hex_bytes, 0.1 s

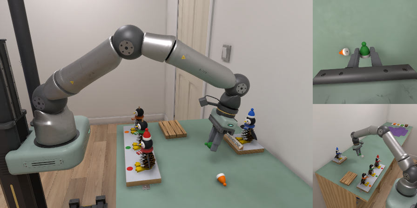R 198 394 637, -27 96 -4, -10 1 100, 26. Base. Camera 485, 0 35 94, 100 0 0

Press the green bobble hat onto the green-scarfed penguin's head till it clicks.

8F689280F87395072CFFF800800800
